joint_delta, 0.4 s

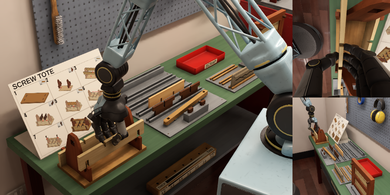R joints -2 38 -1 118 0 21 17, 644 15 107, 6 -1 -100, 97 -25 6, 6, tips 0 -17 175, 30 13 178, 0 12 178, -30 12 178. Torso joints 601. Camera -74 1000 1043, 43 -73 -54, -86 -50 0

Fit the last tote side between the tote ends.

R500510500499500490500494t500523488i500488495m500487495r500487494
